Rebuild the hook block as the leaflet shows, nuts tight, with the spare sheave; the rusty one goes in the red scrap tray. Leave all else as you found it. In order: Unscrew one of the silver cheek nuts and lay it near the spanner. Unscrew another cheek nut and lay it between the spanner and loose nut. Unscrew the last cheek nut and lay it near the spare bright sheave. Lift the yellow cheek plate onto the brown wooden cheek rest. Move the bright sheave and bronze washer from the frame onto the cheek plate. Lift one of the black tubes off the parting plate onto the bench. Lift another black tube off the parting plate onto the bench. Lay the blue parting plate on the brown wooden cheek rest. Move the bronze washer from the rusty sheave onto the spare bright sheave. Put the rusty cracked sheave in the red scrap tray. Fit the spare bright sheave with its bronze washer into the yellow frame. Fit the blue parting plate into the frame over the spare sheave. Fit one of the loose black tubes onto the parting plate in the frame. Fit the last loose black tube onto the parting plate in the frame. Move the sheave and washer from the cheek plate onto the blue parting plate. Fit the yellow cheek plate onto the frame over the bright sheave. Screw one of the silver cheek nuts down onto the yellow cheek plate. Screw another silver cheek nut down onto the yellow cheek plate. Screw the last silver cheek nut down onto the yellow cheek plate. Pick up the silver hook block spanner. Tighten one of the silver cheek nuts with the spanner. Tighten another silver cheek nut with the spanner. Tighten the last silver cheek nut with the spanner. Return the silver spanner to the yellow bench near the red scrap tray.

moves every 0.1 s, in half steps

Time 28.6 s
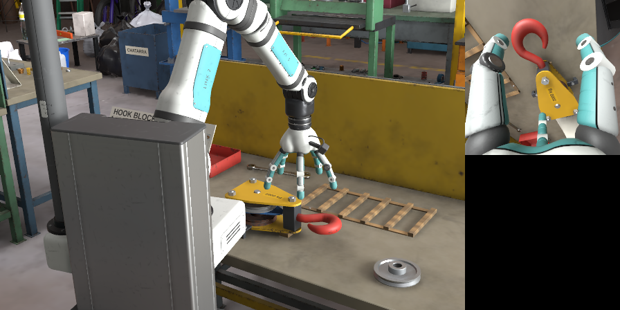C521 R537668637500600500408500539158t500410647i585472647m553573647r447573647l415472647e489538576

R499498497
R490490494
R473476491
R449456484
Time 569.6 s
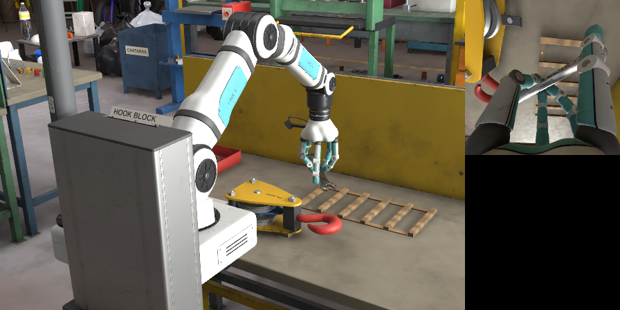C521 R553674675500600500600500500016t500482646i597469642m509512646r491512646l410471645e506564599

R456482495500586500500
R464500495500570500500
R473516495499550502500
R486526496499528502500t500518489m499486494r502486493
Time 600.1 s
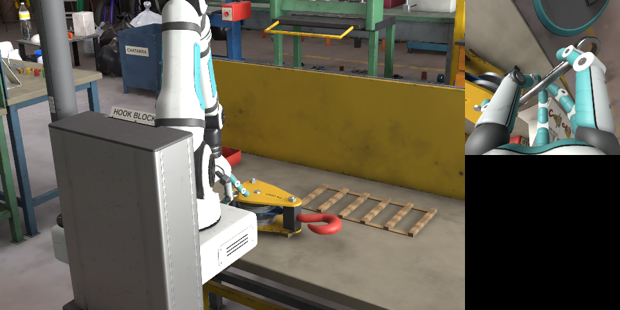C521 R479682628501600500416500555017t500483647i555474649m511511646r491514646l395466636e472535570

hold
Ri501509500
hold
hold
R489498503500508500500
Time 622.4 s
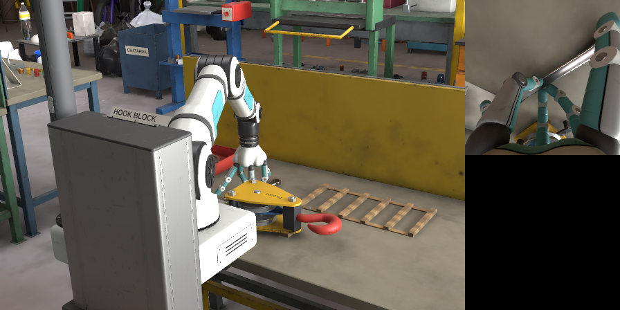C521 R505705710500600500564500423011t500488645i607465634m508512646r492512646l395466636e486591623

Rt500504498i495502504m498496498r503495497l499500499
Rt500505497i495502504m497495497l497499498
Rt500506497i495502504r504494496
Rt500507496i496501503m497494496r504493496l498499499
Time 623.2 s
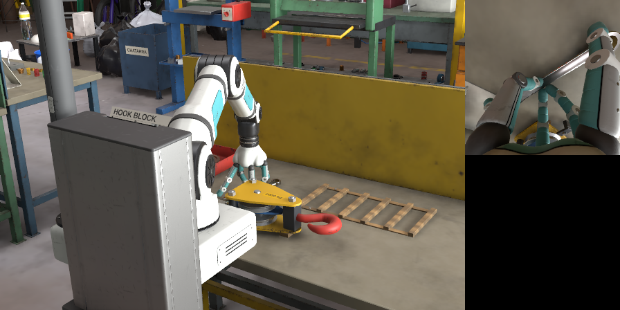C521 R505705710500600500564500423011t500488645i599468640m507512645r493512646l398467639e486591623

Rt500511494i496501502m495491495r506490494l499500499
R500490496t500512493i495502503m494490494r506490493l498499499
R500472496
R503452499500498500500t500513492i496502503m494489493r506489493l499500499
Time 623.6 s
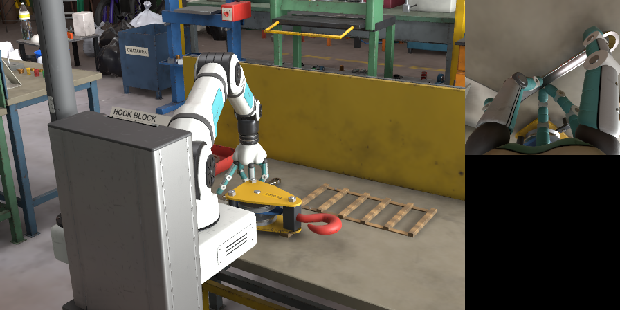C521 R505702709500600500564500423010t500488645i594470643m507511645r494511645l399467639e486590622

R507442500500496500500t500514491i496501502r506489493l501500500
R523446500500486500500l503501502
R550454502500472500500l505502503
R576464501500456500500
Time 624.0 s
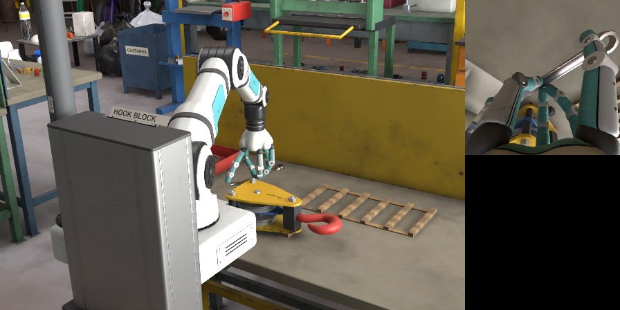C521 R512691710500600500575500434010t500488645i590471645m507511645r494511645l403468641e488586620

R594472498500444500500i499500500l504501502
R601478491500436500500l504501502
R604482483500432500500
R603486473500432500500l504501502
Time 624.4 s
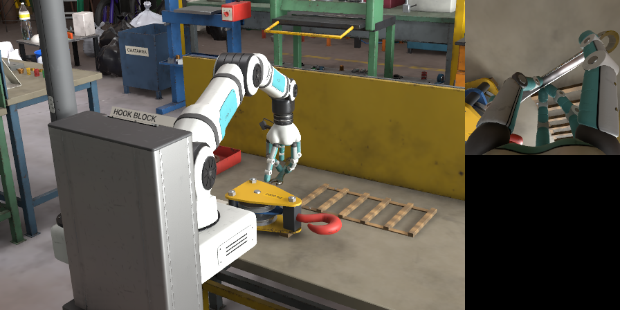C521 R531688709500600500595500470010t500488645i589471645m507511645r494511645l406469643e498590619

R599490466500430500500
R596494457502430501500
R590498447500430500500l502501501
R585500439501430498500
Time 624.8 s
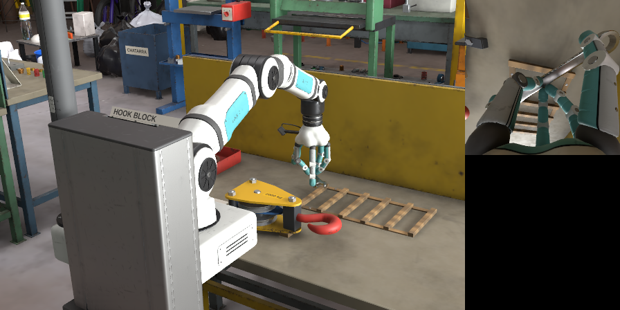C521 R554687699500600500596500528010t500488645i589471645m507511645r494511645l409470644e508591615

R581506432501430498500
R576510427500434500500
R570516423500436500500
R555522428500444500500
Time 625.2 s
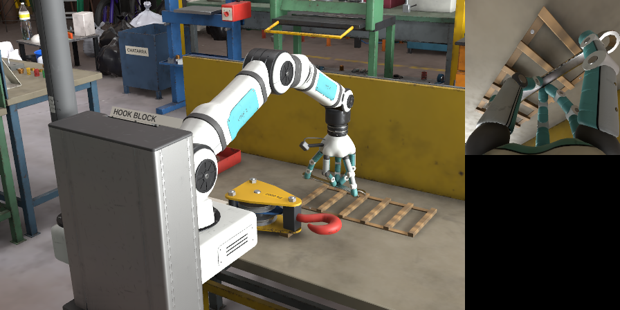C521 R570691683500600500572500570010t500488645i589471645m507511645r494511645l409470644e515586608

R540528440500458500500
R524534461498474499500
R510536483
R501532494
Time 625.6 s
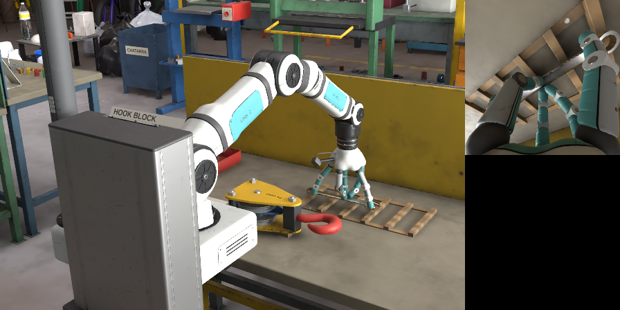C521 R575699677500600499560501580010t500488645i589471645m507511645r494511645l409470644e519587606

R499526497
R499514497
R499506497
hold
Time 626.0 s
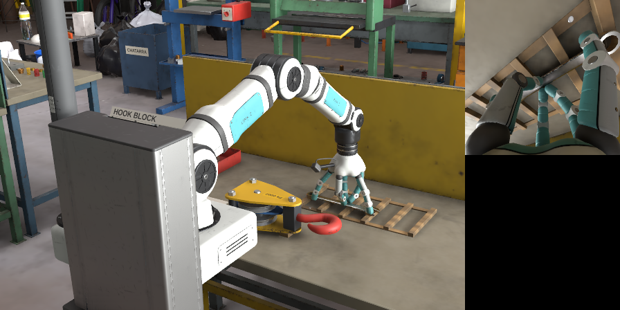C521 R575702677500600500560500580009t500488645i589471645m507511645r494511645l410471645e520589606

hold
Rm494490493l501500500
Rt500506495i506498497m498496496r502495496l495498497
Rt500492500i516495491m506506500r494505500l487496492
Rt500483501i519494488m511513501r489513501l481494488
Rt500481502i515495489m511515502r488514502l485495489
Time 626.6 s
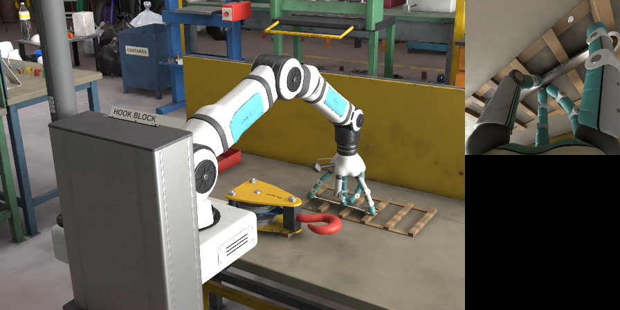C521 R575702677500600500560500580021t500481645i602467638m511515645r490515645l399467638e520589606

Rt500487502i511497491m507510502r492510502l489496491
Rt500495501
Rl497499498
hold
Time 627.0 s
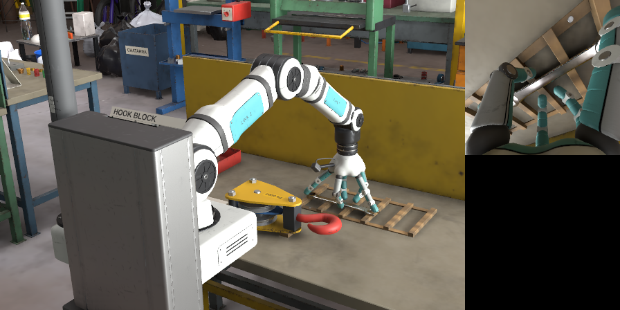C521 R575702677500600500560500580046t500468647i613464629m518525646r482524646l391464633e520589606

R499496497l496499496
R499494497
R501494498
R501494498l499500499
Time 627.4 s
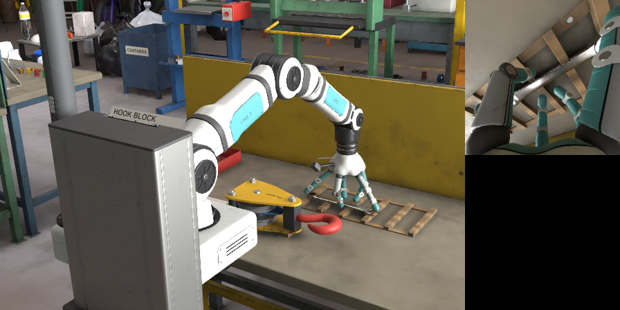C521 R575701677500600500560500580046t500468647i613464629m518525646r482525647l387463629e520589606

R499494497
hold
hold
hold
hold
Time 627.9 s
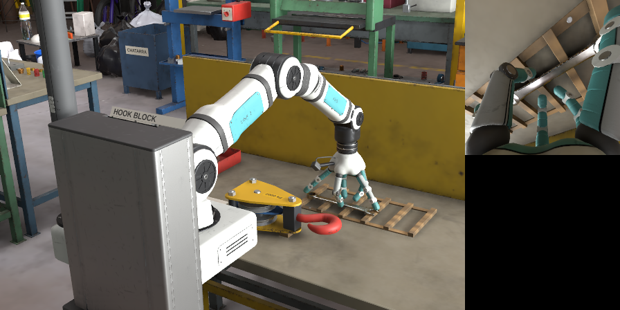C521 R574701677500600500560500580046t500468647i613464629m518525646r482525647l387463629e520589606

R498496499511500493500
R495496497524500484500
R493494496528502480500
R493500496527502481500
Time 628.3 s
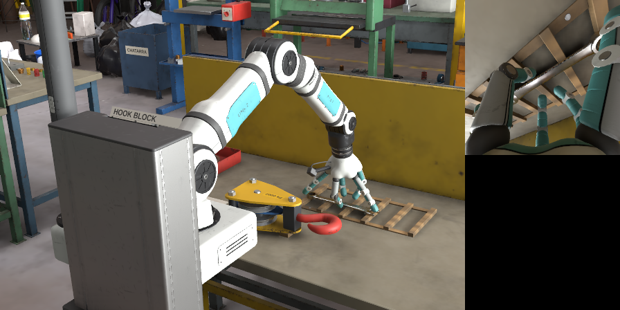C521 R574700677511598515560481578046t500468647i613464629m518525646r482525647l387463629e517579603

R495504497526502480500
R496504495526502480500
R495502497527500479500
R498500496526500480500
